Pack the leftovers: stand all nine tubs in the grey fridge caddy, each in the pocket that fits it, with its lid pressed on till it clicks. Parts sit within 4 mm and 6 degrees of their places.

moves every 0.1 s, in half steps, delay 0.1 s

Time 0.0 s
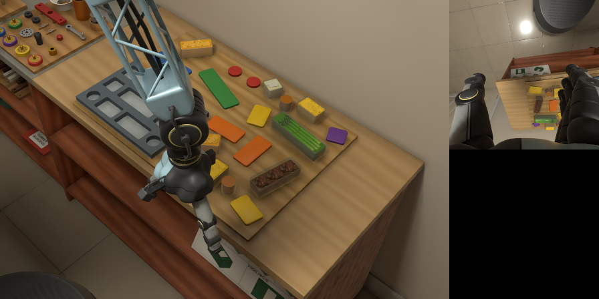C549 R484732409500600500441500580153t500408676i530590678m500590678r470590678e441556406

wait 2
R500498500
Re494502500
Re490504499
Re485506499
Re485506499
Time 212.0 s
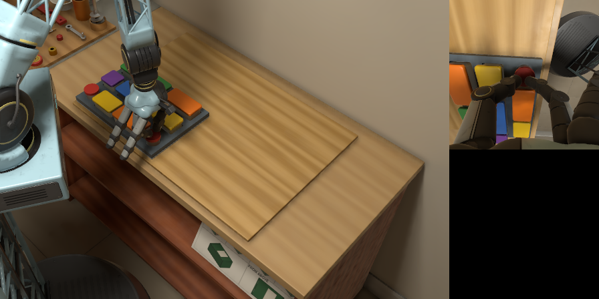C549 R451789521501600501432502427005t500483675i530628654m500511677r470627655e442605513

R482472515
R466476530
R450490546
R439500559
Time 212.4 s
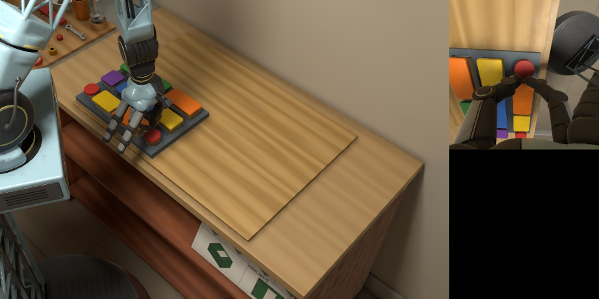C549 R447785525501600500432500427005t500483676i530628654m500511678r470627655e443602509

R436502560e454506541
R447512547
R463522532
R484530516
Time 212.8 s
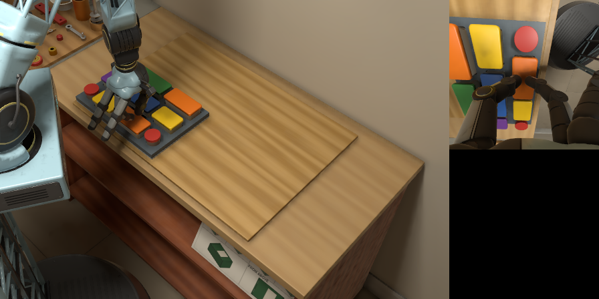C549 R435787536501600499432500427005t500483676i530628654m500511678r470627655e434604517

R497530503
R501528498
R501534498
R501536498
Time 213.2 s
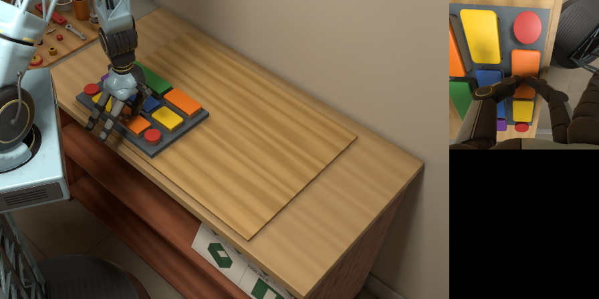C549 R434789537501600500432501427004t500484675i530628654m500511678r470627655e431606521

hold
R501502503500500500500
hold
hold
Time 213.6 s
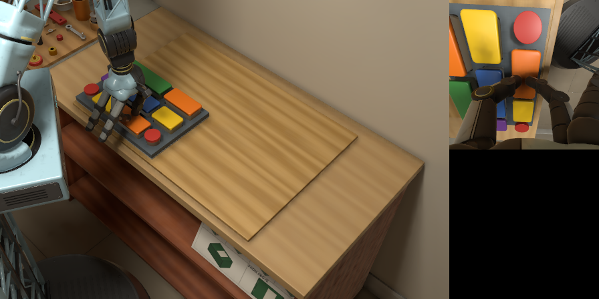C549 R435789538502600502432502427005t500483676i530628654m500512678r470627655e428605522

hold
hold
R501486498497500503500e540490472
R501470498496500505500e562480444
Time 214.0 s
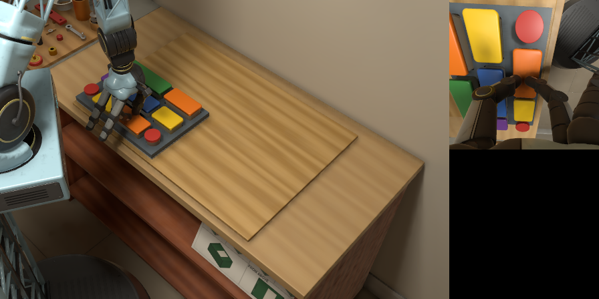C549 R435789538502600501432502427005t500483676i530628654m500511678r470627655e429605522

R495462502e550476443
R484468509e520480462
R481482512e503488484
R492494506e502496494
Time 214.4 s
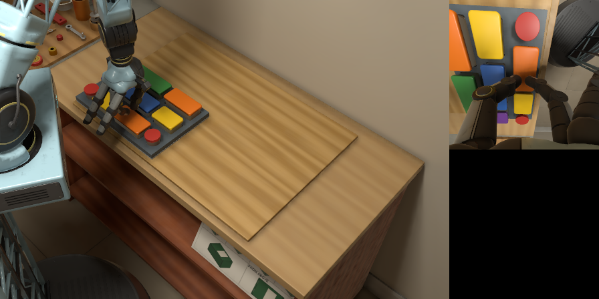C549 R433783538500600500432500427005t500483676i530628654m500511678r470627655e436601513

Re503500499
hold
hold
R506510494
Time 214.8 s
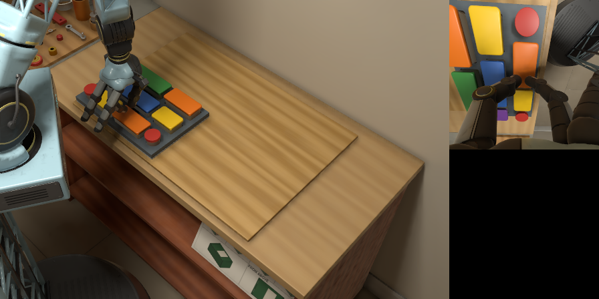C549 R432782539500600500432499427005t500483676i530628654m500511678r470627655e436601513

R514522486
R514532486
R510534489
R504532495
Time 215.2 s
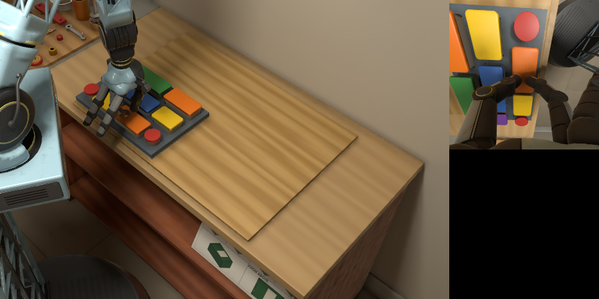C549 R434786537499600500432499427005t500483676i530628654m500511678r470627655e436603516

R501528498498500499500
R499530497
R499538497
R499538497
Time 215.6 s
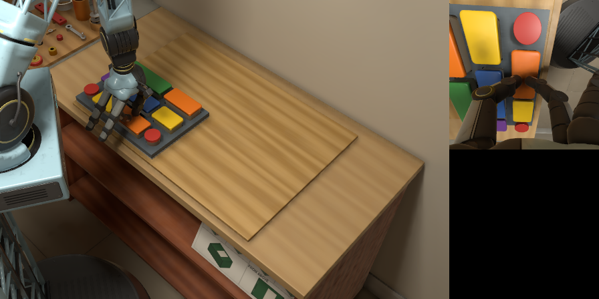C549 R435789537500600500432500427004t500484675i530628654m500512677r470627655e432606521

R499538497497500503500t500499501
hold
hold
hold
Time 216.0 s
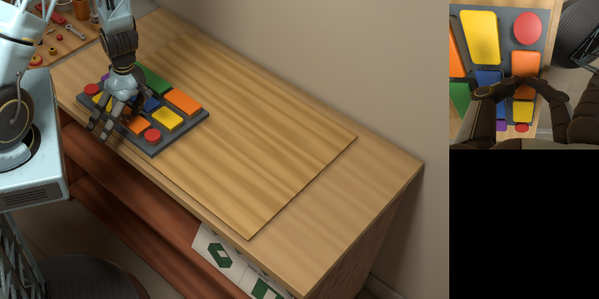C549 R435790537500600501432501427005t500484674i530628654m500512677r470627655e432606521

R499518497
R500500500
R501484509
R502474524499500502500e534486465
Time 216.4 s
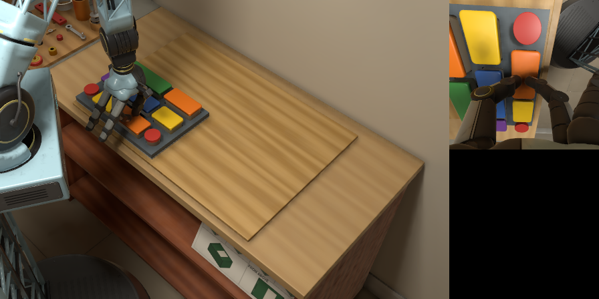C549 R435789537500600500432500427004t500484675i530628654m500511678r470627655e434606520

R503478552e534496476
R504490578
R507500594
R508502592
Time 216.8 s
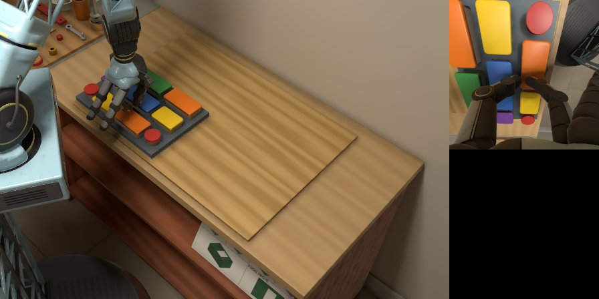C549 R435786546500600499432499427005t500483676i530628654m500511678r470627655e441605515

R504512573
R502524547
R503530522
R500528506
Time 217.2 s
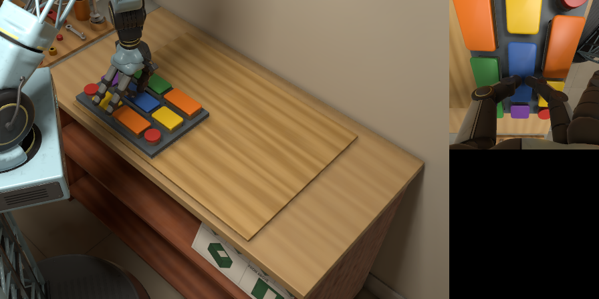C549 R436789562499600499432498427005t500483676i530628654m500511678r470627655e446613519

R498530499
R498540499
R498540499
hold
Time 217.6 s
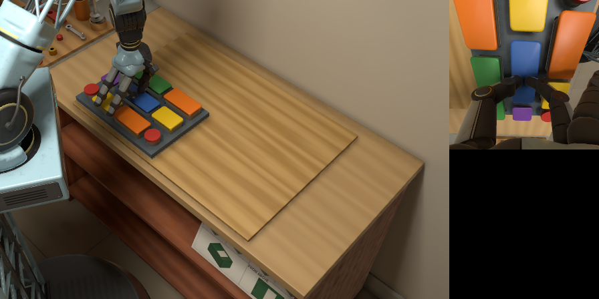C549 R437790562500600500432500427005t500485674i530628654m500513677r470627655e445613521

hold
R498520499
R496500499
R489486496
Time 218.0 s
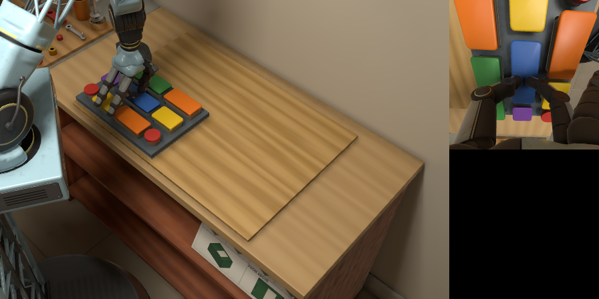C549 R437790562500600500432500427005t500484674i530628654m500512677r470627655e445613520

R475474493
R452476485
R431488480
R416498479
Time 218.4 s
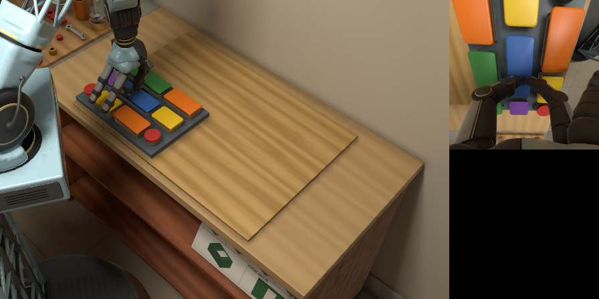C549 R430786560499600499432499427005t500483676i530628654m500511678r470627655e439609520

R416500479
R433510480
R458522487
R480530495
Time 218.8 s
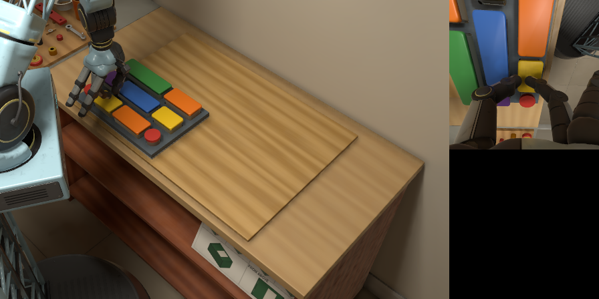C549 R415787556500600499432499427005t500483676i530628654m500511678r470627655e426607526

R492530499
R501530498
R499538497
R501538498
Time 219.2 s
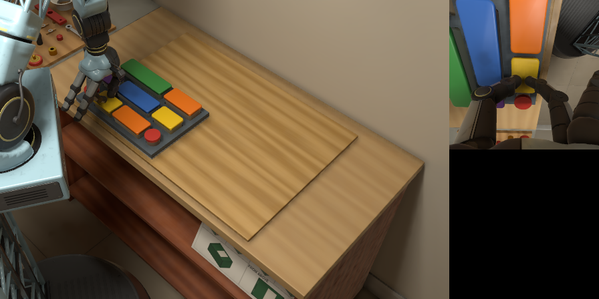C549 R414790556500600500432500427005t500483675i530628654m500511677r470627655e423609529

R499538497
hold
hold
R501518498e517516506
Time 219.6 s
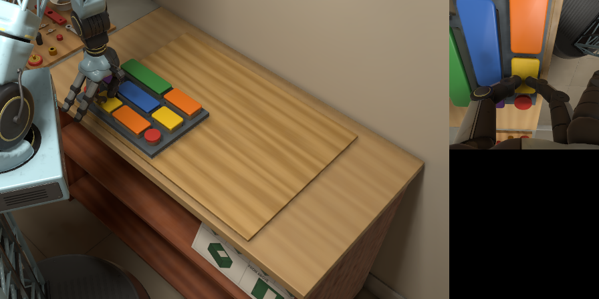C549 R413790556501600501432501427005t500483674i530628654m500512676r470627655e421609529

R498498499e527502490
R490484509e525494483
R476474521e512488485
R453476543e494494500
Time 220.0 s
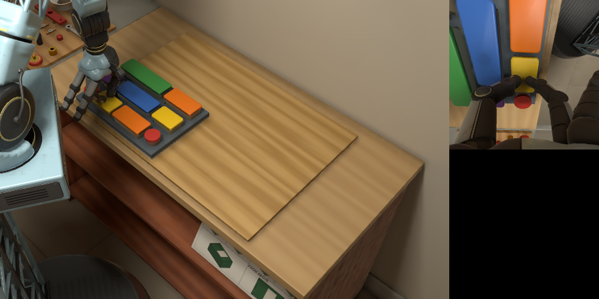C549 R412788557500600500432499427005t500483675i530628654m500511678r470627655e424607526

R437490558e478508520
R440510555
R457524538
R479528518
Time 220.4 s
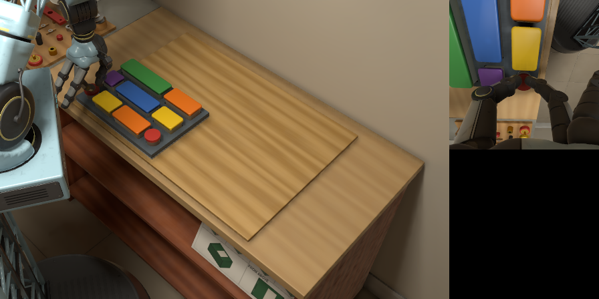C549 R402786567500600499432499427005t500483676i530628654m500511678r470627655e420609530

R494528506
R499530502
R500538500
R500538500
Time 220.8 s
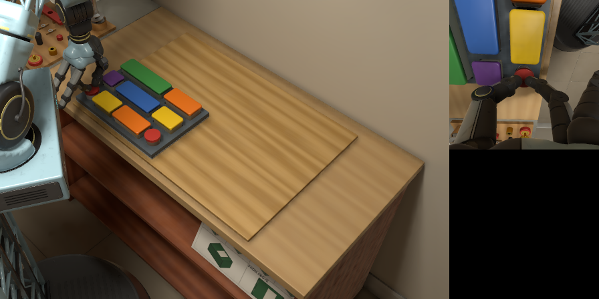C549 R400790569500600499432499427005t500484675i530628654m500512677r470627655e417612534

hold
R501502504500500500500
hold
hold
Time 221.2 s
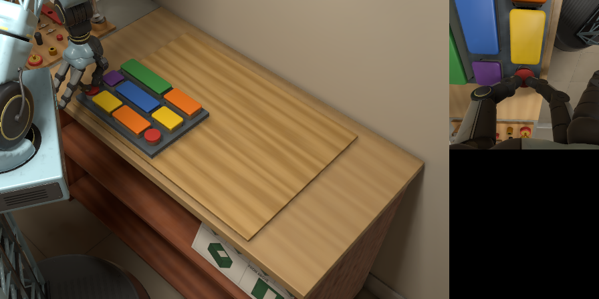C549 R400789569500600500432500427005t500484675i530628654m500512677r470627655e416612534

hold
hold
R501514496
R501522496
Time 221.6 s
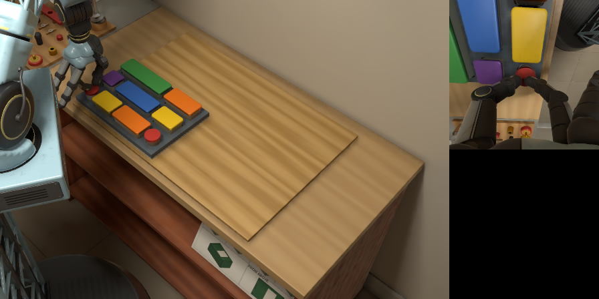C549 R400789570500600500432500427005t500483675i530628654m500511678r470627655e416612533

R501530496
R501536496497500501500
R501538496
hold
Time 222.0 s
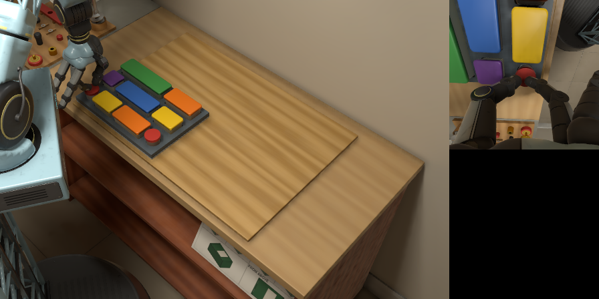C549 R400790570501600501432501427005t500483675i530628654m500511677r470627655e415612534

hold
R499538496
R499540496
hold
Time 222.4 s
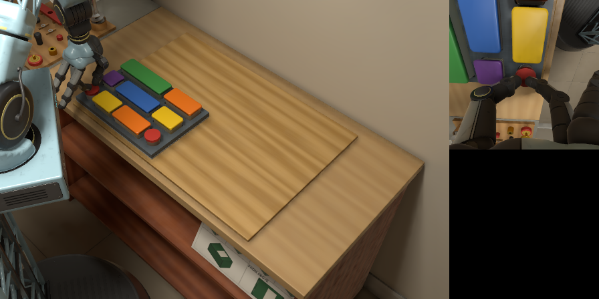C549 R400790570501600501432502427005t500483674i530628654m500511676r470627655e414612534

R501502503500500500500t500500501
hold
hold
hold
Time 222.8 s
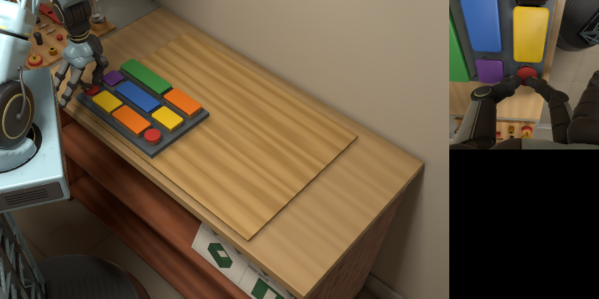C549 R399790571502600501432502427004t500483675i530628654m500510677r470627655e414611534

hold
R502502501
R500496500
R497474503497500501500
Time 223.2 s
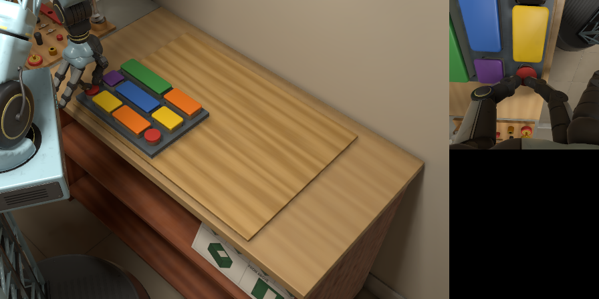C549 R400790571501600501432502427004t500483675i530628654m500510677r470627655e415611534

R491454507497500503500
R476458521
R460480528
R464496525
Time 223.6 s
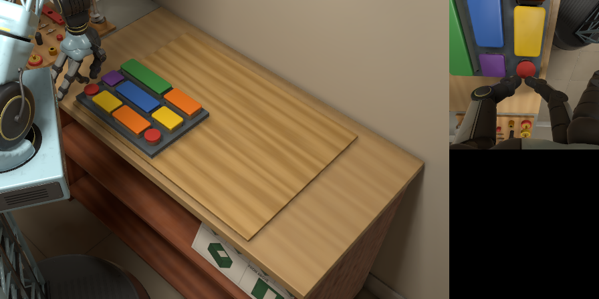C549 R398783572500600500432500427005t500483675i530628654m500511678r470627655e418608530

hold
hold
hold
hold
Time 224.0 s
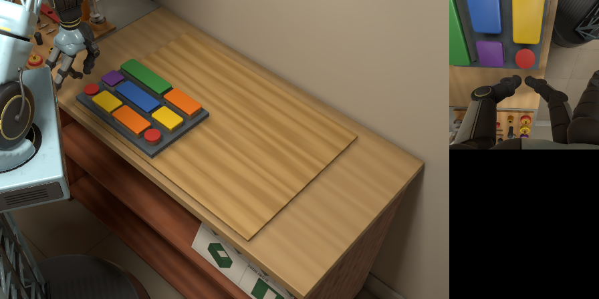C549 R393782575500600500432500427005t500483675i530628654m500511678r470627655e417609531

R536506513
R572510523
R596516530
R589518529
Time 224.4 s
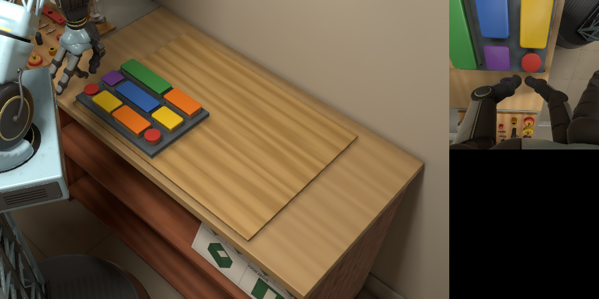C549 R400783578500600500432500427005t500483675i530628654m500511678r470627655e422611531

R566522523
R544528513
R521532505
R508530503
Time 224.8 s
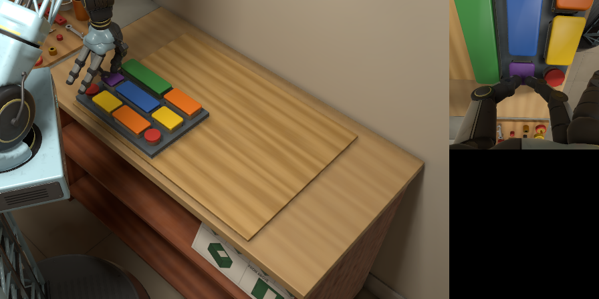C549 R414789583499600499432499427005t500483675i530628654m500511678r470627655e434618532

R500530500
R500538500
R500538500
hold
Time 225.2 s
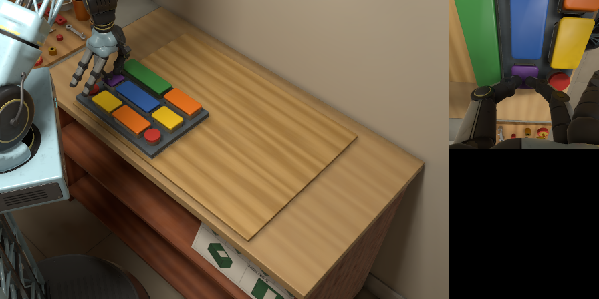C549 R415790583500600500432500427006t500484674i530628654m500512677r470627655e433619532

Rm500499501
hold
R499536497497500501500
R499536497
hold
R499526497
R499508497e499504504
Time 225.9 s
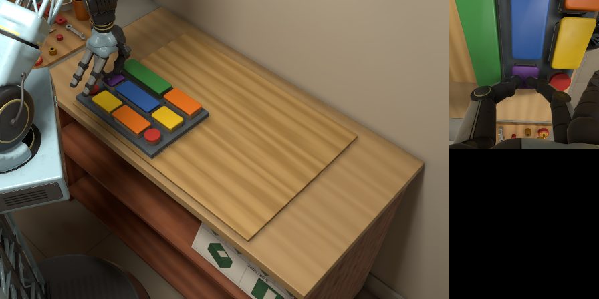C549 R415790583500600501432501427006t500484674i530628654m500513676r470627655e433619533

R505492498
R517478500
R539472503
R566482506
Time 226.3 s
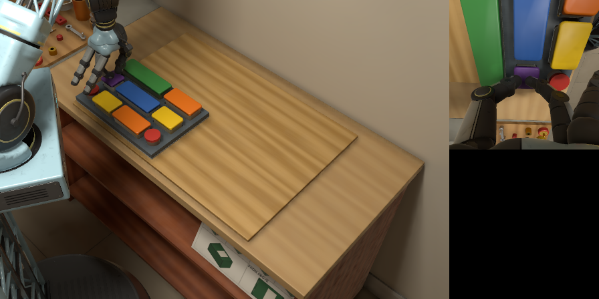C549 R417787583500600500432500427006t500483675i530628654m500512678r470627655e434617531

R588496510
R598502511
R585506511
R561518507
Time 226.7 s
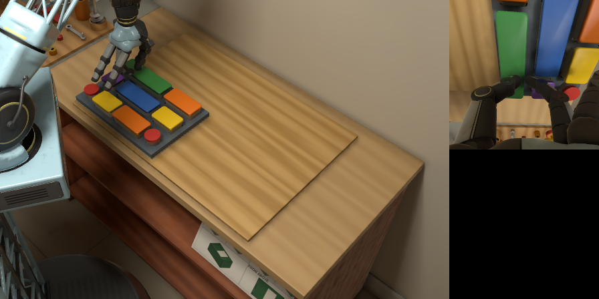C549 R434786585500600499432499427006t500483675i530628654m500512678r470627655e445619525

R532528505
R514530503
R503528499
R501536496
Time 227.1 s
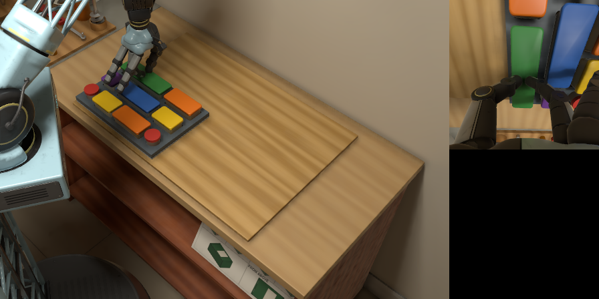C549 R440790586500600500432499427005t500484674i530628654m500512677r470627655e451623525

R501540496
hold
hold
R501506496t500481502i500497503m500519502r500498502
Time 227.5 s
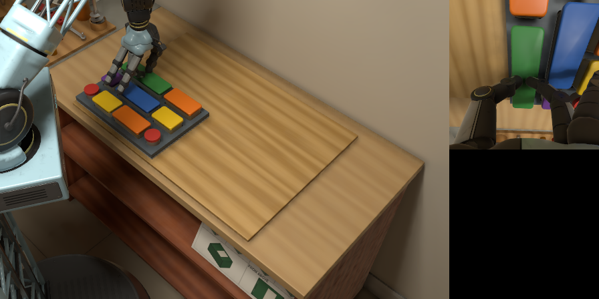C549 R440790587500600501432501427005t500485673i530628654m500513676r470627655e450623525

R501470496t500467501m500533500
R502430501t500464500m500538499r500498502
R498400499t500477499m500522498
R498408499t500491499m500507499e487442457
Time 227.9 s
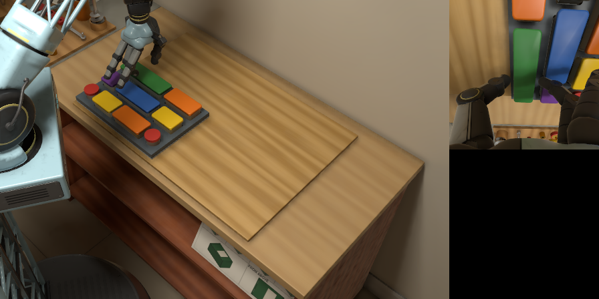C549 R441781587500600500432500427066t500456675i530625657m500544676r470625657e451620521

R499436502500500500500t500499500m500499501e490458469
R501466503e495480483
hold
Rm500499500
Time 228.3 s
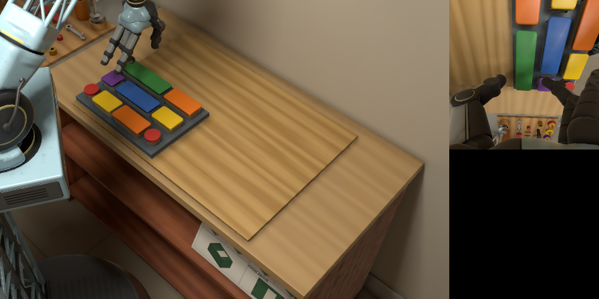C549 R441770587500600500432500427072t500452674i530625657m500546677r470625657e449610514

hold
hold
hold
hold
